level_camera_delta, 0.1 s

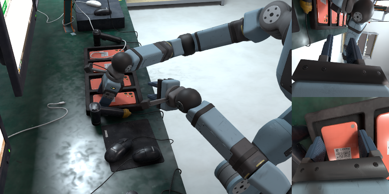R -156 825 1046, -45 89 -7, -16 0 99, 75. L 37 691 921, -57 34 75, 3 -90 43, 32. Camera 858, 1 62 79, 100 -1 0

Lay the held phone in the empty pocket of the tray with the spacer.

R500499500500500500510 L500500500500500500500
